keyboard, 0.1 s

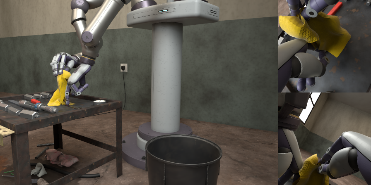R -343 68 966, -6 66 -75, -27 -73 -63, 0, tips 17 43 138, 23 59 139, 5 60 141, -12 48 132. L -245 174 965, 26 94 20, 86 -32 40, 0, tips 36 -86 104, 29 -124 133, 6 -28 83, -11 -25 77. Camera 211, 0 15 99, 100 0 0

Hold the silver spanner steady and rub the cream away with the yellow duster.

R> k1 thumb 0 1 0 middle 0 -1 0
